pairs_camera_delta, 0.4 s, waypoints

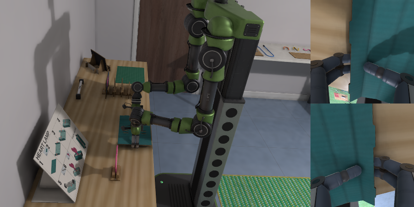R -136 110 1881, -11 73 67, -4 -68 73, 10, tips 0 -10 123, 12 17 132, -12 17 132. L -120 247 1665, -8 93 36, -8 -36 93, 13, tips 0 11 123, 12 -19 131, -12 -18 131. Base. Camera 1098, 10 -85 -53

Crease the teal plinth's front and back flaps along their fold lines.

R: position x=+2 y=-22 z=-5 rotation rx=-19.1 ry=-1.0 rz=-2.1 grip=+4 thumb thumb_x=+0 thumb_y=-7 thumb_z=+6 index index_x=+0 index_y=-2 index_z=-1 middle middle_x=+0 middle_y=-3 middle_z=-1 | L: position x=+4 y=-14 z=-18 rotation rx=+19.1 ry=+1.1 rz=+1.9 grip=+7 thumb thumb_x=+0 thumb_y=+8 thumb_z=+6 index index_x=+0 index_y=+2 index_z=-1 middle middle_x=+0 middle_y=+2 middle_z=-1 | base forward=+0 left=+0 turn_left=+0.0
